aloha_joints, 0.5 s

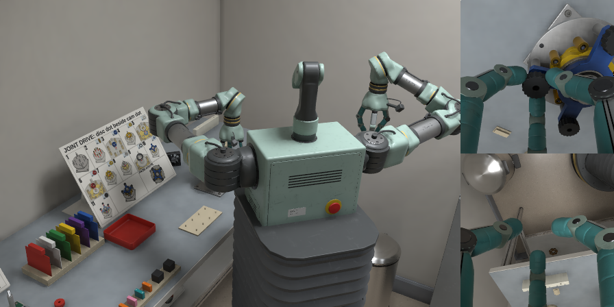R joints 102 78 -71 122 -132 150 77, 332 -397 268, 0 0 -100, -1 100 0, 35, tips 0 -25 146, 22 12 146, -22 13 146. L joints 90 22 -89 96 -126 111 149, 500 68 122, 0 1 -100, -36 93 1, 23, tips 0 18 147, 18 -10 147, -17 -10 146. Torso joints 329. Base. Camera -1058 497 1004, 85 -23 -47, -26 -97 1
[1.578, 0.384, -1.560, 1.672, -2.198, 1.941, 2.595, 0.16, 0.000, 0.018, 0.147, 0.018, -0.010, 0.147, -0.017, -0.010, 0.146, 1.778, 1.354, -1.240, 2.136, -2.311, 2.617, 1.348, 0.24, 0.000, -0.025, 0.146, 0.022, 0.012, 0.146, -0.022, 0.013, 0.146, 0.329, 0.000, 0.000, 0.000]

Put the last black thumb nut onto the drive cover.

[1.573, 0.384, -1.562, 1.668, -2.200, 1.937, 2.594, 0.06, 0.000, 0.012, 0.144, 0.012, -0.007, 0.145, -0.011, -0.005, 0.143, 1.778, 1.352, -1.241, 2.135, -2.312, 2.617, 1.348, 0.25, 0.000, -0.025, 0.146, 0.022, 0.012, 0.146, -0.022, 0.013, 0.146, 0.329, 0.000, 0.000, 0.000]
